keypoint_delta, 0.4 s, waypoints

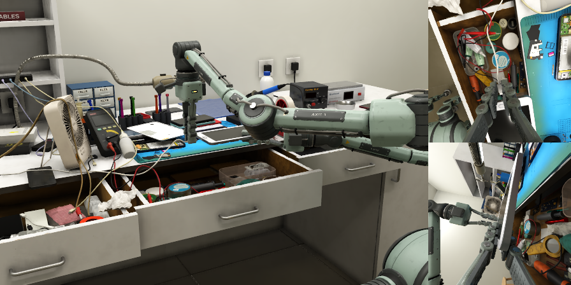R 92 400 1349, -100 0 8, 0 100 -1, 6. L -75 388 1316, 1 100 -1, -43 2 90, 9. Camera 475, -1 30 96, 100 2 0

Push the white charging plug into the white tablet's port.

R500499500500505500500494500 L504499501504499493496499510
